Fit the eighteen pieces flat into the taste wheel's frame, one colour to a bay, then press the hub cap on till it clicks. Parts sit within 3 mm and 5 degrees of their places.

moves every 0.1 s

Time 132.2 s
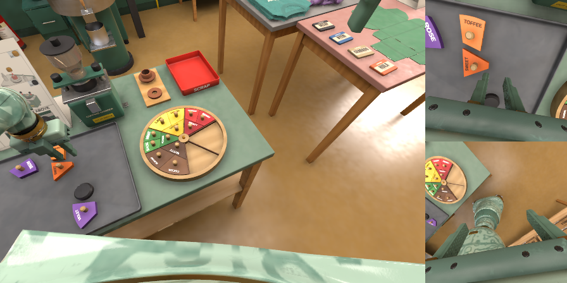C558 R553531305500600500600500493110e613498270 L386634319500600501595500532028e373577250

L463501485500522501500e492491481
L476502489500515501500
L487504494500508501500
L495504498500503500500
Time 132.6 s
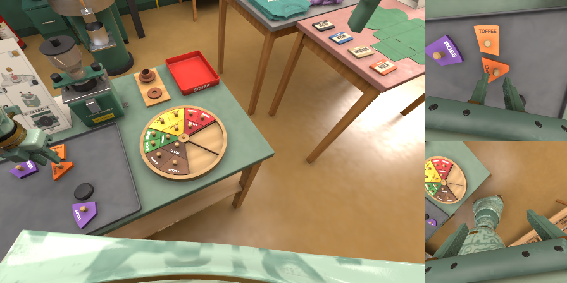C558 R553531305500600500600500493110e613498270 L377635316500600500599500513028e370575244

L499503499
hold
hold
L501503500
L501507500
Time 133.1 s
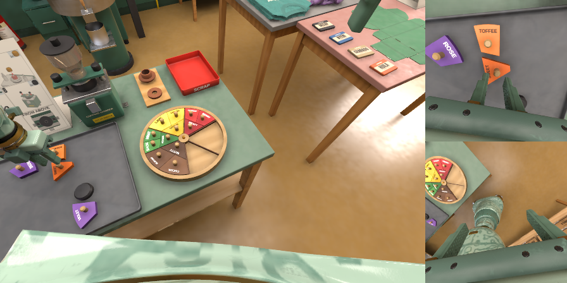C558 R553531305500600500600500493110e613498270 L377635316500600500599500513028e371575244

L501513500
L500517501
L500517501
L501515500
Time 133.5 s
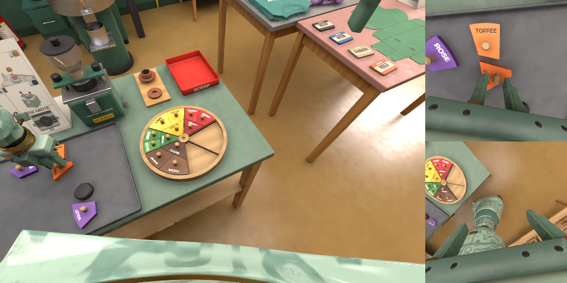C558 R553531305500600500600500493110e613498270 L377642316500600500599500513028e373579244

L500509500
L500504500501500500472
hold
hold
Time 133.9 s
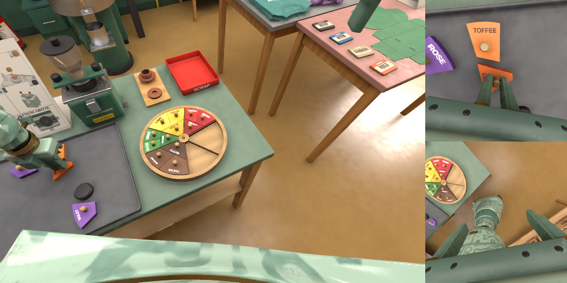C558 R553531305500600500600500493110e613498270 L377645316500600501599500513013e374581244

hold
hold
L500495499
L500488499
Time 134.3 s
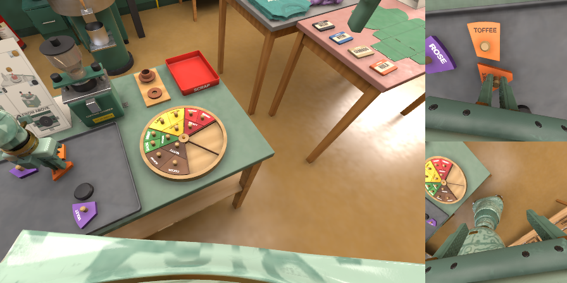C558 R553531305500600500600500493110e613498270 L377644316500600501599500513013e374580244

L500477499e493489500
L501470500
L507470500499497500500
L517476501499492500500
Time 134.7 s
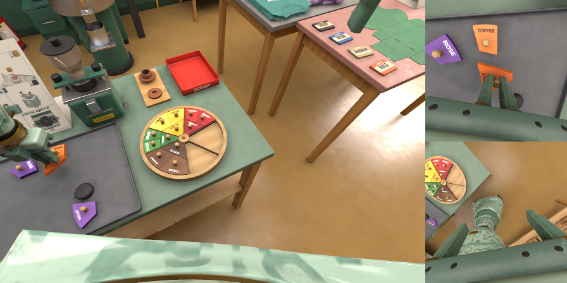C558 R553531305500600500600500493110e613498270 L379634316500600501599500514013e370574244

L534485505499484500500
L550492508499476500500e505505520
L562496510499471499500e512514526
L570498510500467499500e519520531
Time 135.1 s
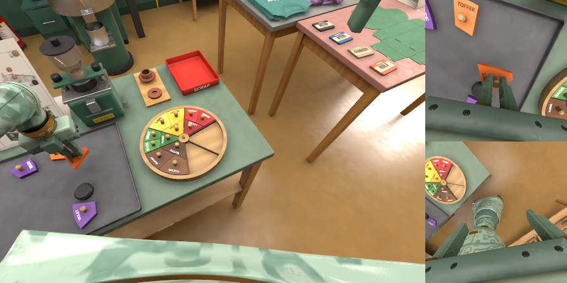C558 R553531305500600500600500493110e613498270 L402629319499600500586501550013e372575252

L573499511500466499500e525522535
L572499511500466499500e530522538
L572499511500466499500e535521540
L571499511500466500500e539518541
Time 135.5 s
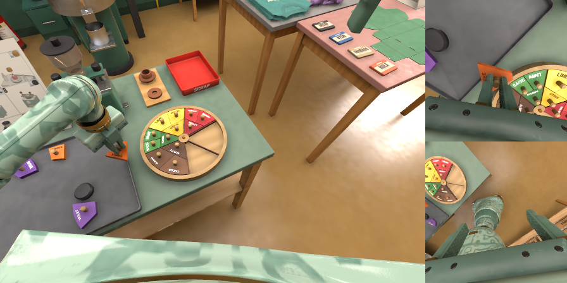C558 R553531305500600500600500493110e613498270 L432630324499600500552500586013e384584268

L572499511500465500500e543514541
L572498510500465499500e547510539
L570498510500466499500e549507535
L567499509500467499500e551505531
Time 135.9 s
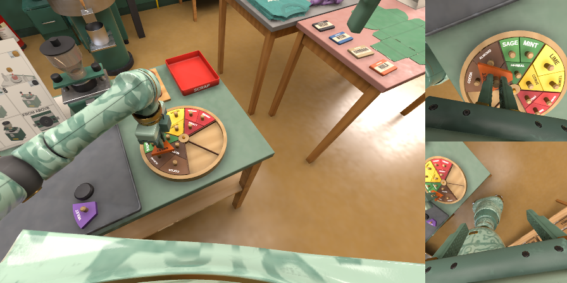C558 R553531305500600500600500493110e613498270 L463630329499600500504500600013e404589285

L557502508500472499500e545504523
L546505506500478499500e538504514
L531511504500485499500
L518516502500490499500
